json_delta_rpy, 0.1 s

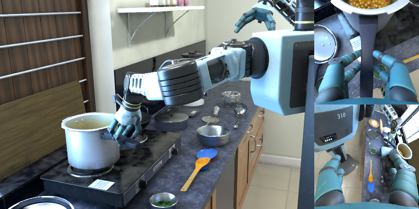R 336 -30 1409, -41 62 -67, 65 72 26, 112, tips 19 -66 131, 19 66 131, -19 66 131, -19 -66 131. L 311 510 1083, 38 15 -91, 34 -94 -1, 22, tips 18 21 130, 19 -18 131, -19 -19 131, -19 21 131. Camera -782 806 1505, 90 -35 -26, -37 -93 -3

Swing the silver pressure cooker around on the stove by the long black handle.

{"left": {"position": {"x": 6.8, "y": -14.1, "z": 0.0}, "rotation": {"roll": 0.0, "pitch": 0.0, "yaw": 3.9}, "grip": 0.07}}
